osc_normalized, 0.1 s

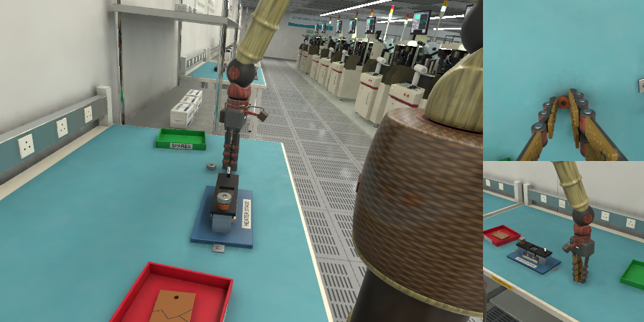R 579 -71 873, 1 -1 -100, -21 98 -1, 19. Camera 228 767 1257, 33 -86 -38, -91 -39 11

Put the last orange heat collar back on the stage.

[0.000, 0.002, 0.019, -0.002, 0.003, 0.006, 0.78]
